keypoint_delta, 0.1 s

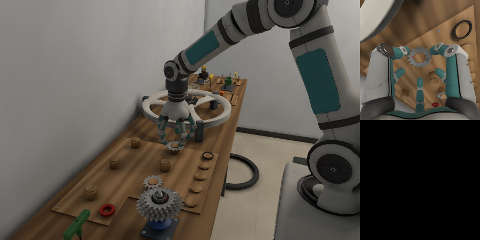R -8 482 846, -2 100 1, -18 1 -98, 79, tips 0 -47 147, 45 -15 147, 28 39 147, -28 38 146, -45 -14 147. Camera 553, 1 44 90, 100 -2 0

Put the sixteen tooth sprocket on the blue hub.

R499512506503501501503499492t500500500i501500500m500500500r499500500l500500500
